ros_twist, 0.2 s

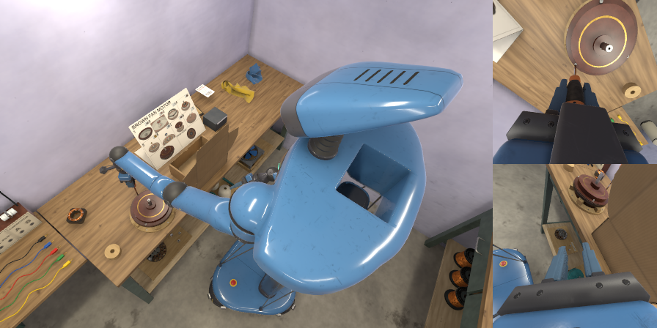R 320 -88 128, 55 63 -55, 81 -26 52, 30. L 707 221 207, 2 0 -100, -65 76 -1, 30. Base. Camera -8 502 1380, 25 -51 -83, -80 -58 11

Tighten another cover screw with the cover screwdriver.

right_twist: {linear: {x: 0.000, y: 0.000, z: 0.000}, angular: {x: 0.00, y: 0.00, z: 0.00}}
right_gripper: {position: 0.030}
left_twist: {linear: {x: 0.002, y: 0.004, z: 0.001}, angular: {x: -0.06, y: 0.01, z: 2.18}}
left_gripper: {position: 0.000}
cmd_vel: {linear: {x: 0.000, y: 0.000}, angular: {z: 0.00}}
